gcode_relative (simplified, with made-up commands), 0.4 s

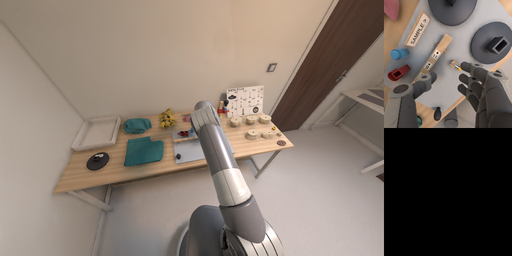R 725 164 128, -1 0 -100, -59 -81 0, 52, tips 0 -39 176, 30 36 178, 0 36 178, -30 36 178. Camera 20 167 931, 69 9 -72, 13 -99 0

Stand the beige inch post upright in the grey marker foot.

G91 G1 X21.7 Y54.5 Z-30.6 A-0.2 B0.4 C-25.8 S52.2
